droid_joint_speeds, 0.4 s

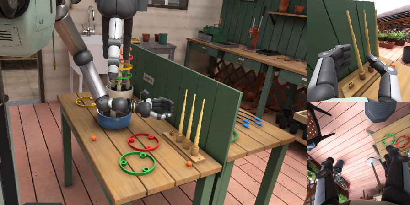R joints 1 133 10 122 -71 41 43, 386 -405 1238, 0 0 -100, 0 100 0, 126, tips 0 -75 145, 23 74 147, 0 74 147, -23 74 147. L joints 22 31 -79 80 56 -5 118, 624 126 891, 98 -21 2, -20 -94 -27, 36, tips 0 28 145, 23 -26 147, 0 -26 147, -23 -26 147. Torso joints 822. Base. Camera 404 -933 1363, 12 92 -38, 99 -10 10

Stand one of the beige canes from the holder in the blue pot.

[0.00, 0.00, 0.00, 0.00, 0.00, 0.00, 0.00, 0.00, 0.000, 0.000, 0.000, 0.000, 0.000, 0.000, 0.000, 0.000, 0.000, 0.000, 0.000, 0.000, -0.08, -0.50, 0.32, -0.60, 0.06, 0.04, 0.50, 0.72, 0.000, 0.000, 0.000, 0.000, 0.000, 0.000, 0.000, 0.000, 0.000, 0.000, 0.000, 0.000, 0.000, 0.000, 0.000, 0.000]
